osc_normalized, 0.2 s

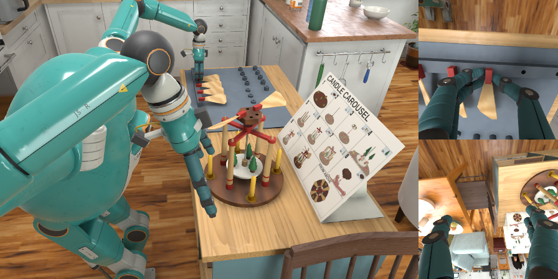R 334 -387 339, 34 0 -94, 0 100 0, 126, tips 0 -75 146, 12 74 147, -12 74 147. L 362 619 49, -4 -2 -100, -5 100 -2, 15, tips 0 16 146, 12 -16 146, -12 -16 146. Base. Camera 304 -802 728, 7 80 -60, 100 -8 1

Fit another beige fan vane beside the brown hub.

[0.000, 0.000, 0.000, 0.000, 0.000, 0.000, -1.00, 0.000, 0.000, 0.000, 0.000, 0.000, 0.000, 0.000, 0.000, 0.000, 0.000, 0.000, 0.000, 0.000, 0.000, 0.000, 0.90, 0.000, -0.018, 0.000, 0.000, 0.025, 0.000, 0.000, 0.022, 0.000, 0.000, 0.000, 0.000]
